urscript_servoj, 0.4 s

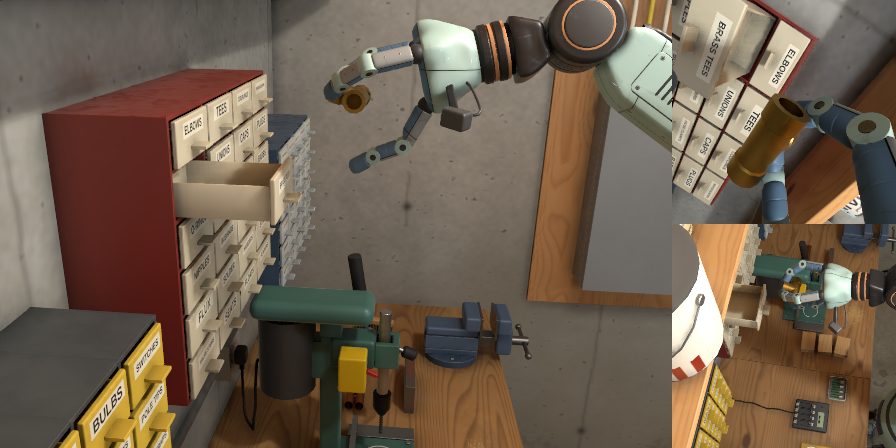R joints 15 -10 61 19 50 -15, 498 -59 1692, 97 -1 -25, 25 0 97, 63, tips 0 -85 140, 18 0 144, -16 -2 143. Torso joints 307. Camera 429 626 1782, 9 -94 -33, -99 -10 1
servoj([0.2600, -0.1720, 1.0631, 0.3252, 0.8693, -0.2593])
rq_move(142)
set_thumb([0.000, -0.085, 0.140])
set_index([0.018, 0.000, 0.144])
set_middle([-0.016, -0.002, 0.143])
set_torso([0.307])

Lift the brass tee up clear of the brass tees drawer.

servoj([0.2601, -0.1722, 1.0625, 0.3250, 0.8703, -0.2590])
rq_move(169)
set_thumb([0.000, -0.084, 0.141])
set_index([-0.006, -0.004, 0.131])
set_middle([0.007, -0.004, 0.131])
